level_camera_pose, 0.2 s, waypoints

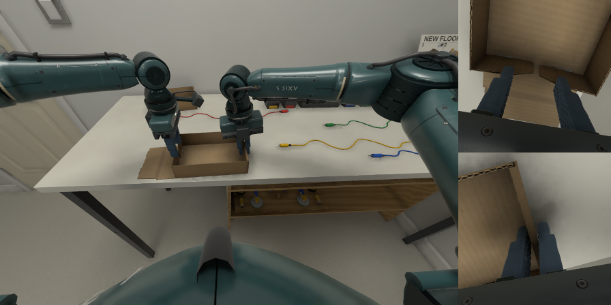R 47 342 367, 15 99 1, 99 -15 7, 10. L -158 315 354, 1 100 1, 7 1 -100, 47. Base. Camera 1225, 0 69 72, 100 0 0
R512586342515599501599485507010 L461579339501600501507501400047 B500500500

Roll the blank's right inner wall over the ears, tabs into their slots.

R512586342515599501599484507008 L460580339501600500507500400048
